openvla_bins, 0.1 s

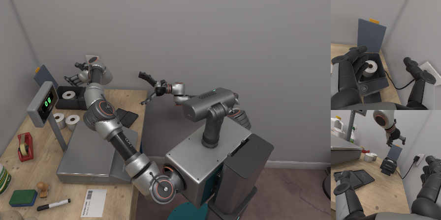R -144 -125 1421, -97 2 -25, -9 -95 31, 126, tips 0 -91 135, 23 90 136, 0 90 136, -23 90 136. L -508 -206 1354, -84 -14 53, 38 -84 39, 84, tips 0 52 145, 23 -50 147, 0 -50 147, -23 -50 147. Base. Camera 1043, 1 -72 -70

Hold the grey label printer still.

109 128 131 119 135 127 255 128 128 128 128 128 128 128 128 128 128 128 128 121 130 130 131 126 132 172 128 128 128 128 128 128 128 128 128 128 128 128 128 128 128
